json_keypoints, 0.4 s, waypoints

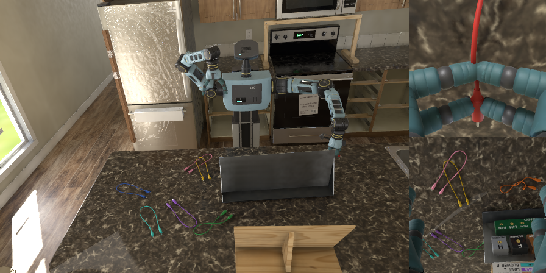R 363 -194 451, 0 0 -100, 0 100 0, 112, tips 19 -66 131, 19 66 131, -19 66 131, -19 -66 131. L 516 469 75, -1 -2 -100, -86 51 0, 0, tips 19 5 107, 19 -6 106, -19 -10 106, -19 10 106. Base. Camera 1915 -90 1146, -84 -10 -54, -7 99 -8
{"right": {"points": [362.8, -194.0, 570.7, 362.5, -259.9, 450.7, 362.8, -128.2, 450.7], "thumb": [18.6, -65.9, 131.1], "index": [18.6, 65.7, 131.2], "middle": [-18.6, 65.7, 131.2], "ring": [-18.6, -65.7, 131.2]}, "left": {"points": [516.9, 471.3, 194.7, 507.3, 473.9, 74.7, 524.5, 463.6, 74.7], "thumb": [18.6, 4.5, 106.5], "index": [18.6, -5.7, 106.4], "middle": [-18.6, -10.1, 106.3], "ring": [-18.6, 9.8, 106.0]}, "base": [0.0, 0.0, 0.000]}

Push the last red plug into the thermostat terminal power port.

{"right": {"points": [362.7, -194.2, 570.4, 362.6, -260.0, 450.3, 362.8, -128.3, 450.5], "thumb": [18.6, -65.8, 131.2]}, "left": {"points": [526.1, 357.2, 263.7, 519.6, 364.5, 143.7, 528.9, 346.8, 143.8], "thumb": [18.6, -6.7, 96.0], "index": [18.6, 10.5, 90.4], "middle": [-18.6, 6.9, 91.3], "ring": [-18.6, -7.5, 90.9]}, "base": [0.0, 0.1, 0.000]}
